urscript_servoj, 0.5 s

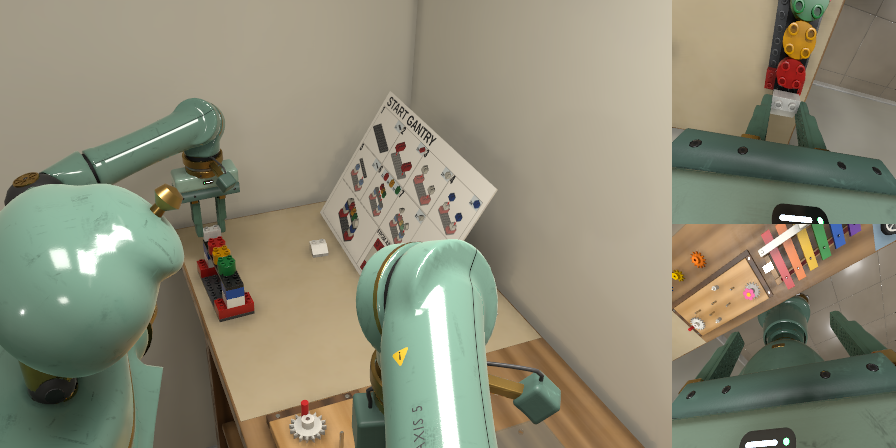R joints 138 27 -85 105 -99 126 -141, 403 -83 319, 0 0 -100, 0 -100 0, 110. L joints 116 124 -90 94 128 -124 -60, 194 683 101, 1 0 -100, -96 -29 -1, 30. Torso joints 215. Base. Camera 304 -441 821, 9 84 -54, 99 -10 1
servoj([2.4027, 0.4742, -1.4765, 1.8394, -1.7300, 2.1949, -2.4645]) # right
rq_move(0) # right
servoj([2.0196, 2.1593, -1.5740, 1.6488, 2.2318, -2.1668, -1.0399]) # left
rq_move(185) # left
set_torso([0.215])
set_base([0.000, 0.000, 0.0000])

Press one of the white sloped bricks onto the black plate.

servoj([2.0140, 2.1591, -1.6010, 1.6718, 2.2205, -2.1410, -1.0208]) # left
rq_move(252) # left
